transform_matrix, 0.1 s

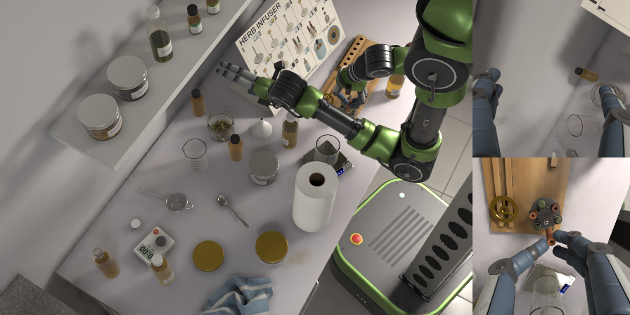R 364 48 107, -5 -7 -100, -88 -47 7, 4, tips 0 -11 145, 12 11 147, -12 8 146. L 550 335 305, 92 14 -36, -27 -43 -86, 126, tips 0 75 145, 12 -74 147, -12 -74 147. Base. Camera -200 951 1588, 39 -30 -87, -68 -74 -5
right matrix: 0.470 -0.881 -0.045 0.364 -0.881 -0.467 -0.073 0.048 0.044 0.074 -0.996 0.107; gripper: 0.004; thumb: 0.000 -0.011 0.145; index: 0.012 0.011 0.147; middle: -0.012 0.008 0.146
left matrix: 0.276 -0.266 0.924 0.550 -0.890 -0.434 0.141 0.335 0.364 -0.861 -0.357 0.305; gripper: 0.126; thumb: 0.000 0.075 0.145; index: 0.012 -0.074 0.147; middle: -0.012 -0.074 0.147
base: 0.000 0.000 0.000

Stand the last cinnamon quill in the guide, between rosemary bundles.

right matrix: 0.470 -0.882 -0.046 0.363 -0.881 -0.466 -0.077 0.047 0.046 0.076 -0.996 0.106; gripper: 0.000; thumb: 0.000 -0.010 0.145; index: 0.012 0.007 0.146
left matrix: 0.276 -0.266 0.924 0.550 -0.890 -0.434 0.141 0.335 0.364 -0.861 -0.356 0.305
